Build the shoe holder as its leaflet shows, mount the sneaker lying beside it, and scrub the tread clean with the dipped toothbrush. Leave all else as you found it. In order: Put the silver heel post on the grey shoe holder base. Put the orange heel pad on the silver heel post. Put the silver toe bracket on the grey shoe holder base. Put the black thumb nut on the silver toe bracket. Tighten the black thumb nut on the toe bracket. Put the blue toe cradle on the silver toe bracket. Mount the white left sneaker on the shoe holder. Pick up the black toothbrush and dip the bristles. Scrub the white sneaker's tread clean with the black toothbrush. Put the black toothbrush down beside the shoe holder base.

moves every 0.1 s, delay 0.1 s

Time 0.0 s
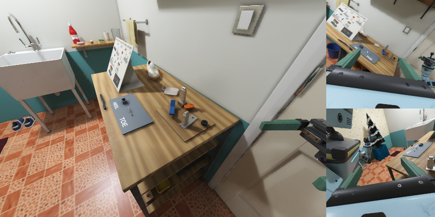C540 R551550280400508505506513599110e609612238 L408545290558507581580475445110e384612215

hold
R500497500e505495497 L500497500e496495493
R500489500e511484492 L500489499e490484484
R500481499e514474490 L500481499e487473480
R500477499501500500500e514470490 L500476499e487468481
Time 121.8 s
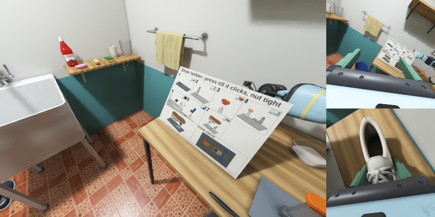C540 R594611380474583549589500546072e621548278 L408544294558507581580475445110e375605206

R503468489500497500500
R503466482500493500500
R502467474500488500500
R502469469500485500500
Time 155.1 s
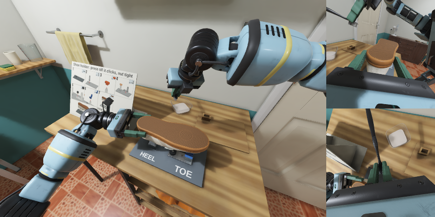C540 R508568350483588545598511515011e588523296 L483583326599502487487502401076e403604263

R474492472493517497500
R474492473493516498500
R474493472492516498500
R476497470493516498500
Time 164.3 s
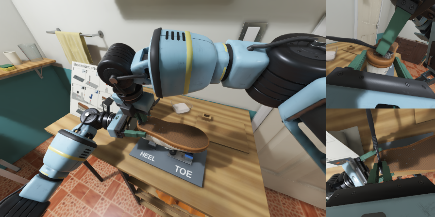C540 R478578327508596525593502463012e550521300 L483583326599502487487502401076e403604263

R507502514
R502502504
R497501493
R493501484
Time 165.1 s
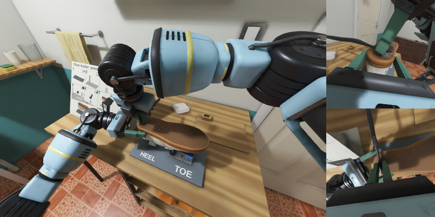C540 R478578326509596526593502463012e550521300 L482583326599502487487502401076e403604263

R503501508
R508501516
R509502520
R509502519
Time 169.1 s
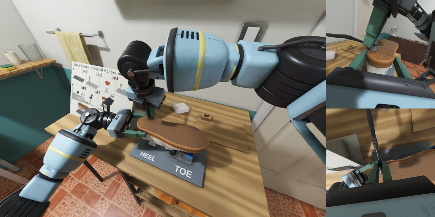C540 R485578333508597524593502463011e556523301 L483583326599502487487501401076e403604263

R498501496501500500500
R496501490
R494501484501500500500
R493501481
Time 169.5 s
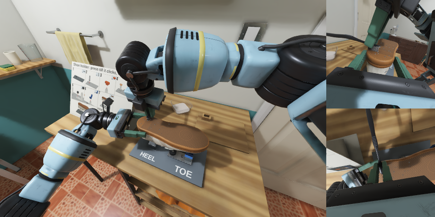C540 R484578332508597525593502462011e556522300 L482583326599502487487502401076e403604263

R492501481
R492501481499500500500
R493501483
R495501486
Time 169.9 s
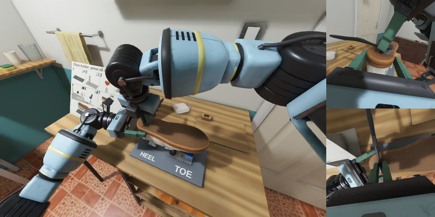C540 R481578324508596525593502462011e554521300 L482583326599502487487502401076e403604263

R497501492
R499501497
hold
hold
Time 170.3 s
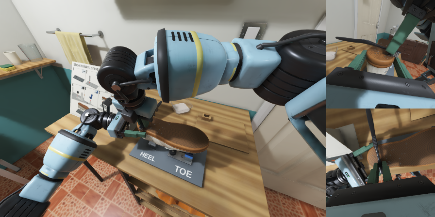C540 R480578320508596525593502462011e553521300 L483583326599502487487502401076e403604263

R502501505
R505501511
R508501516
R509501518
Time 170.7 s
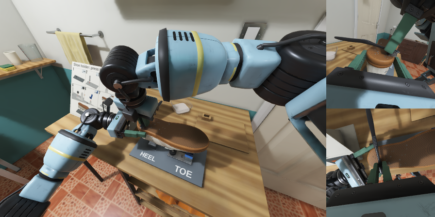C540 R481578322508597525593502463011e554521300 L483583326599502487487502401076e403604263

R510501519
R510501519
R509501516
R506501512
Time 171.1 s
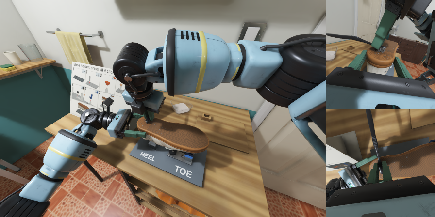C540 R485578330508597525593502463011e556522301 L483583326599502487487502401076e403604263

R502501503
R498501493
R494501485
R492501481
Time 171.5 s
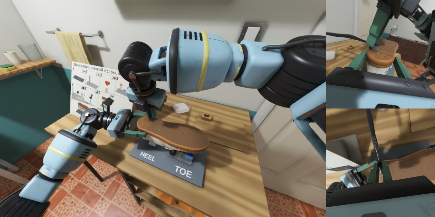C540 R486578331508596525593502462011e557522301 L483583326599502487487502401076e403604263

R492501480
R492501481e494495498
R493501483e495495498
R495501486
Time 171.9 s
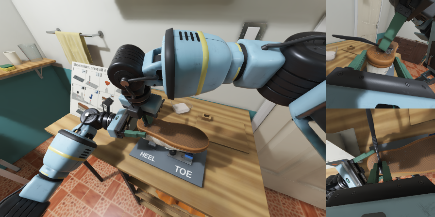C540 R483578323508596525593502462011e555521300 L482583326599502487487502401076e403604263

R500501497
R504501507
R508501515
R509501519
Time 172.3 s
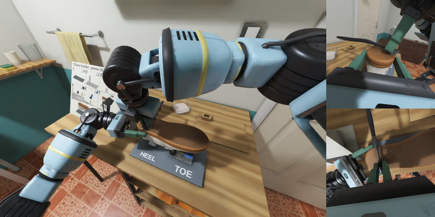C540 R482578321508597525593502463011e555520300 L483583326599502487487502401076e403604263

R510501520
R510501519
R508501516
R506501513
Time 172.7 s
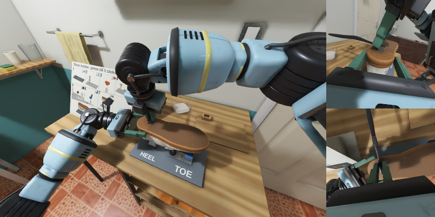C540 R486578329508597525593502463011e558522300 L483583326599502487487502401076e403604263

R502501503
R498501492
R494501484
R492501481
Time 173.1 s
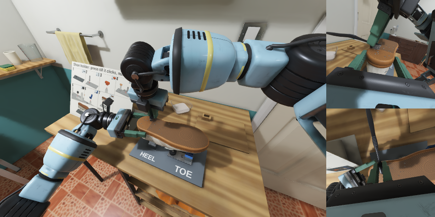C540 R487578331508596525593502462011e559522300 L482583326599502487487502401076e403604263

R492501480
R492501480
R493501482
R495501486
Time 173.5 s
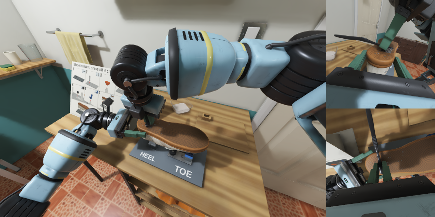C540 R484578323508596525593502462011e557521300 L482583326599502487487502401076e403604263

R500501497
R504501508
R508501516
R509501519
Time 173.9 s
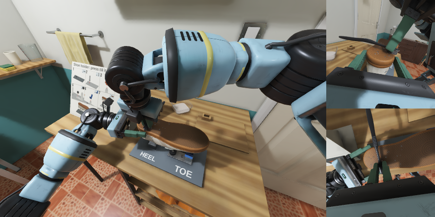C540 R484578321508597525593502463011e557521300 L483583326599502487487502401076e403604263

R510501520
R510501519
R509501517
R507501513
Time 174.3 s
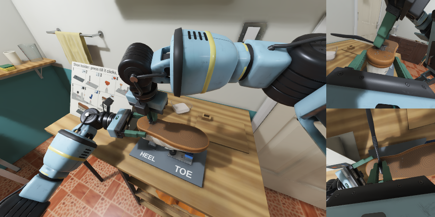C540 R488578328508597525593502462011e560522301 L483583326599502487487502401076e403604263

R502501503
R497501492
R494501484e496494498
R493501480
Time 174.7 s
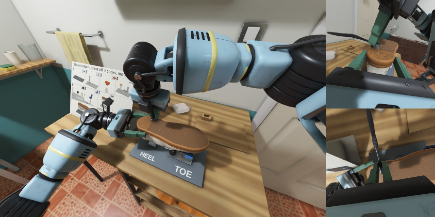C540 R489578330508596525593502462011e560522301 L482583326599502487487502401076e403604263

R492501479
R492501480
R493501482
R495501486
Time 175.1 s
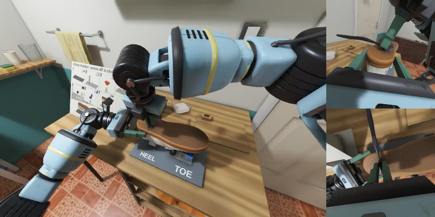C540 R486578322508596525593502462011e558520300 L483583326599502487487502401076e403604263

R499501497
R504501508
R508501516
R510501519
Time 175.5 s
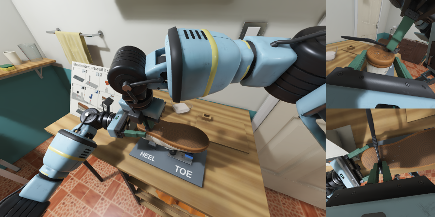C540 R485578320508597525593502463011e558520300 L483583326599502487487502401076e403603263

R510501520
R510501519
R509501518
R507501514
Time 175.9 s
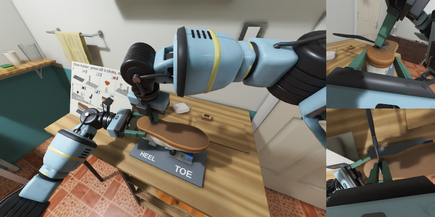C540 R489578328508597525593502462011e561521300 L483583326599502487487502401076e403603263

R502501502
R497501491
R493501484
R492501481
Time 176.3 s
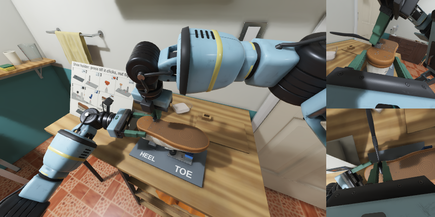C540 R490578329508596525593502462011e562521300 L482583326599502487487502401076e403604263

R492501479
R492501479
R493501482
R495501486
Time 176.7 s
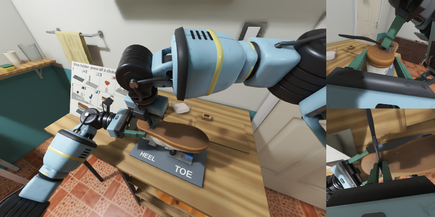C540 R487578321508596526593502462011e560520300 L482583326599502487487502401076e403604263

R499501497
R504501508
R508501516
R510501519
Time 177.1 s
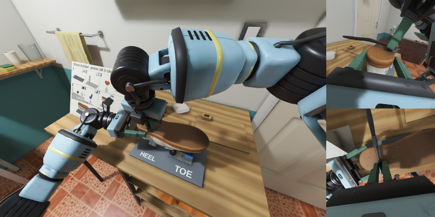C540 R487578319508597525593502463011e560520300 L483583326599502487487502401076e403604263

R510502520
R510502519
R509502518
R508502515
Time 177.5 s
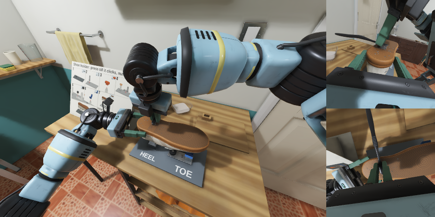C540 R491578327508597525593502462011e563521300 L483583326599502487487502401076e403603263

R505502509
hold
hold
hold
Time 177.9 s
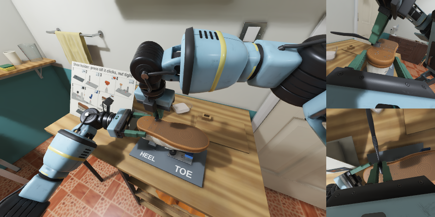C540 R492578331508597525593502463011e564522301 L483583326599502487487502401076e403603263

R498501495e497496499
R496501489
R493501483
R492501480500500500500
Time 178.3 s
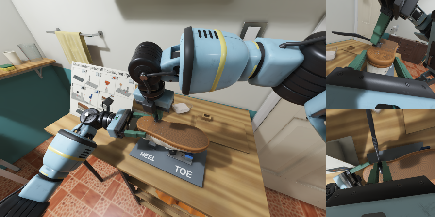C540 R492578329508596525593502462011e563521300 L483583326599502487487502401076e403604263

R492501479
R492501479
R493501481
R495501486
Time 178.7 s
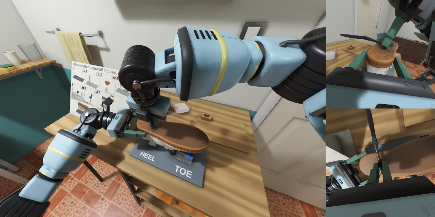C540 R489578320508596526593502462011e561520300 L483583326599502487487502401076e403604263

R499501497
R504501508
R508501516
R510501519
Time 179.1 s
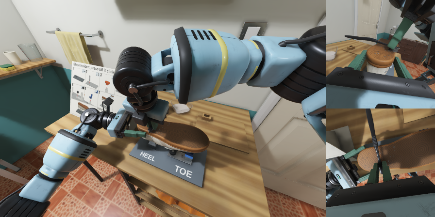C540 R488578318508596525593502462011e561519300 L483583326599502487487502401076e403604263

R510501520
R510501520
R509501518
R507501514
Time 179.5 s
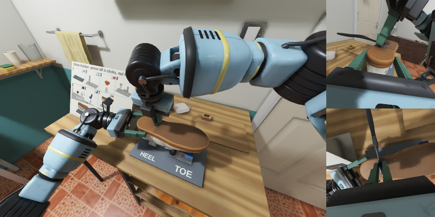C540 R492578326508596525593502462011e564521300 L483583326599502487487502401076e403603263

R502501502
R497501491
R494501483
R492501480
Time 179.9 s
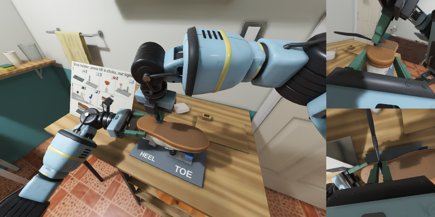C540 R493578328508596526593502462011e565521300 L482583326599502487487502401076e403604263

R492501479
R492501480e493493498
R493501482e494494498
R495501486
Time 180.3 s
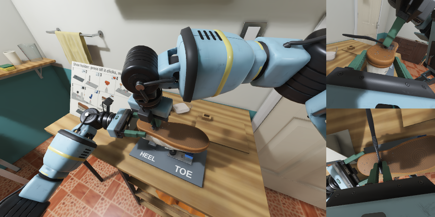C540 R490578320508596526593502462011e563519300 L482583326599502487487502401076e403604263

R499501497
R504501508
R508501516
R510501519
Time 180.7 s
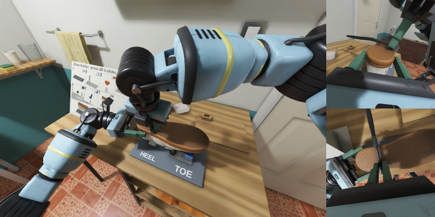C540 R490578318508596525593502462011e562519300 L483583326599502487487502401076e403603263

R510501520
R510501520
R509501517
R507501513
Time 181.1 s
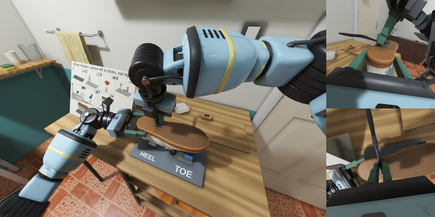C540 R494578325508596525593502462011e566520300 L483583326599502487487502401076e403603263

R502501503
R497501492
R494501484
R492501480
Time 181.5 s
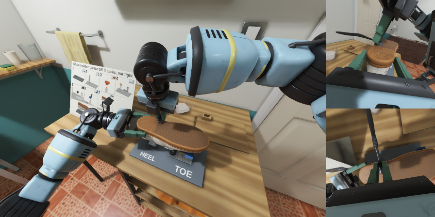C540 R495578327508596526593502462011e567521300 L482583326599502487487502401076e403603263

R492501479
R492501480
R493501482
R495501486
